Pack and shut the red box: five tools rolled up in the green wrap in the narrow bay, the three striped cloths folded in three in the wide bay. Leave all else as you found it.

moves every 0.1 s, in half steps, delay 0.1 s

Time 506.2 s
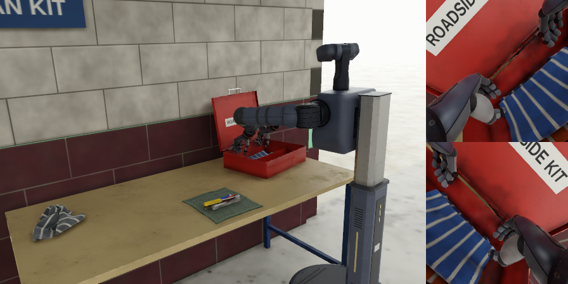C515 R575650799492599506417490554029t515524625i521569625m504569625r487570622l473572609e675613757 L539649762494599509555511417029t515475625i521431625m504431625r487430621l472429610e533577665

R518446481 L520448482
R518448481 L519448479
R518448481 L518446481
R518448481t500496500i500504500m500503500r500504500l500504500 L520446482t500504500i500497500m500496500r500497500l500496500e492466486
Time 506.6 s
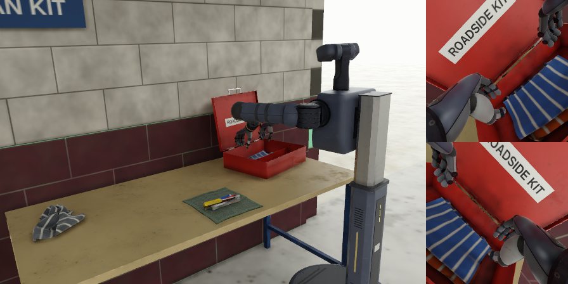C515 R580638794492599506417490554030t515524625i521569625m504570625r487570622l473572609e680610759 L543638758494599509555511417030t515475625i521430625m504431625r487430621l472428610e531570662

R522448483t500495500i500505500m500505500r500505500l500505500 L519450476t500505500i500495500m500495500r500495500l500495500e494464487
R525450482 L516452472e491468480
R529452482 L513454466e490470478
R529454482 L513454463
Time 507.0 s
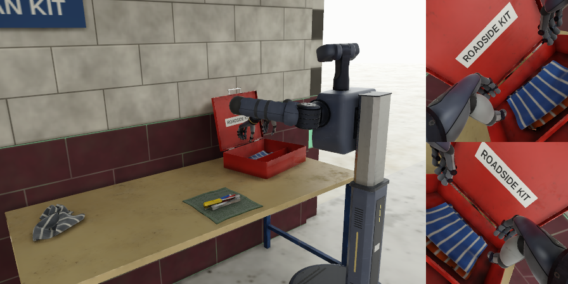C515 R585627790492599506417490554039t514520625i521574625m504574625r487575622l473576609e684607761 L547627753494599509555510417039t514480625i521426625m504426625r487426621l472424610e528562658

R532454482 L511456462
R534454483 L513456463
R530460485 L510460467
R526466488 L508466470
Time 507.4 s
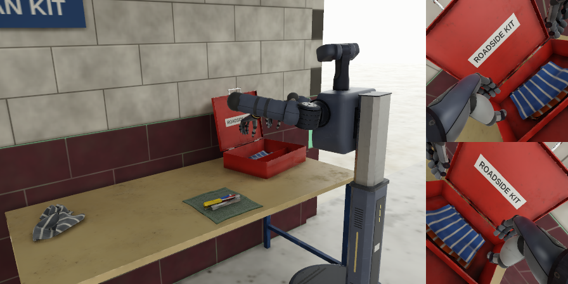C515 R591617787492599506417490554040t514519625i521574625m504575625r487575622l473577609e689603762 L550617744494599509555511417039t514480625i521426625m504426625r487425621l472424610e526556652

R518474490 L508474479
R513482494 L504482486
L502492492
R501498498
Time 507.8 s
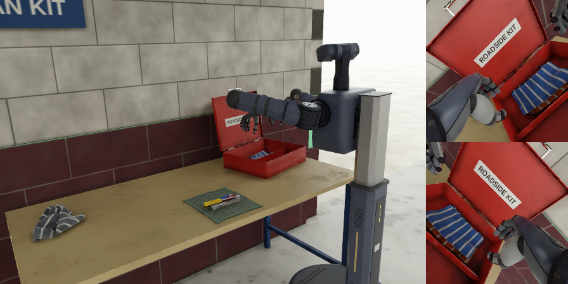C515 R595612785492599506417490554040t514519625i521574625m504575625r487575622l473577609e692601763 L551612740494599509555510417039t514480625i521426625m504426625r487425621l472424610e525553648

hold
hold
hold
B500500503
B500500505
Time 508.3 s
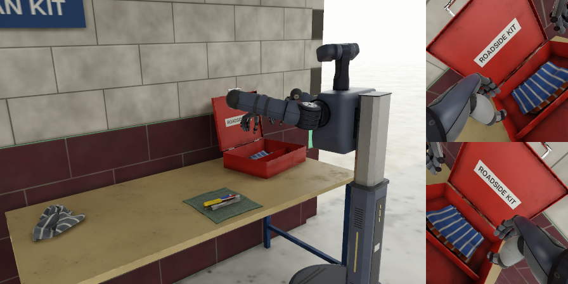C515 R595612785492600506417490554040t514519625i521574625m504575625r487575622l473577609e692601763 L551612740494599508555510417039t514480625i521426625m504426625r487425621l472424610e525553647

hold
B500500502
B500500502
B500500503
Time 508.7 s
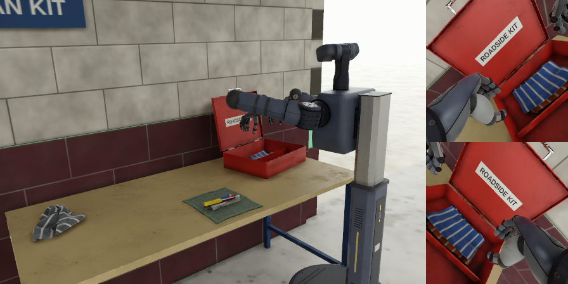C515 R594612784492600505416490553040t514519625i521574625m504575625r487575622l473577609e691601764 L550612739494599508556510418039t514480625i521426625m504426625r487425621l472424610e524553646

B500500505
B500500507
B500500508
B500500509
